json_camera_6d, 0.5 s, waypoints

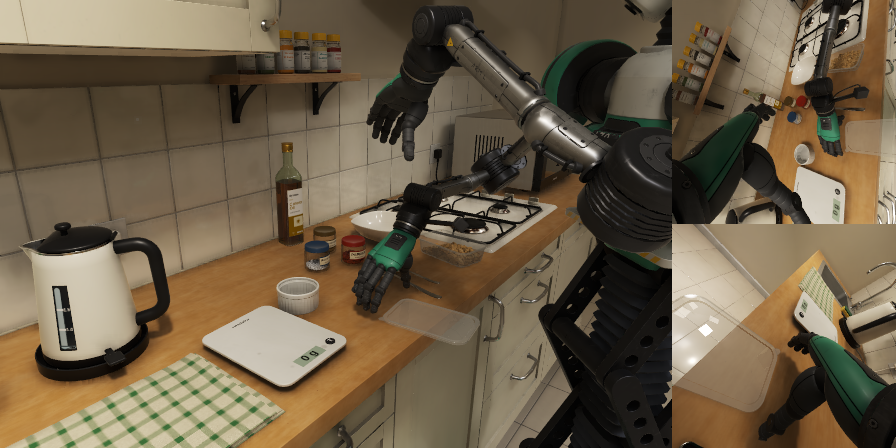R 112 152 960, -9 92 38, -62 24 -75, 96, tips 14 -23 118, 21 115 117, 4 116 117, -13 118 113, -29 116 93. L 101 -117 775, -25 92 29, 7 32 -94, 96, tips 15 36 106, 21 -129 107, 4 -130 108, -13 -131 105, -31 -125 84. Camera 1385, -1 -95 -32
{"right": {"position": [0.112, 0.152, 0.960], "rotation": [0.780, 0.300, -0.549, -0.619, 0.244, -0.747], "gripper": 0.096, "thumb": [0.014, -0.023, 0.118], "index": [0.021, 0.115, 0.117], "middle": [0.004, 0.116, 0.117], "ring": [-0.013, 0.118, 0.113], "little": [-0.029, 0.116, 0.093]}, "left": {"position": [0.101, -0.117, 0.775], "rotation": [0.965, 0.217, 0.144, 0.069, 0.321, -0.945], "gripper": 0.096, "thumb": [0.015, 0.036, 0.106], "index": [0.021, -0.129, 0.107], "middle": [0.004, -0.130, 0.108], "ring": [-0.013, -0.131, 0.105], "little": [-0.031, -0.125, 0.084]}}

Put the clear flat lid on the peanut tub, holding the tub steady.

{"right": {"position": [0.181, 0.160, 0.918], "rotation": [0.813, 0.218, -0.539, -0.581, 0.254, -0.773], "gripper": 0.096, "thumb": [0.014, -0.033, 0.109], "index": [0.021, 0.126, 0.110], "middle": [0.004, 0.127, 0.111], "ring": [-0.013, 0.127, 0.108], "little": [-0.030, 0.123, 0.086]}, "left": {"position": [0.102, -0.117, 0.775], "rotation": [0.965, 0.217, 0.144, 0.069, 0.321, -0.945], "gripper": 0.096, "thumb": [0.015, 0.036, 0.106], "index": [0.021, -0.130, 0.106], "middle": [0.004, -0.130, 0.108], "ring": [-0.013, -0.130, 0.105], "little": [-0.031, -0.125, 0.083]}}
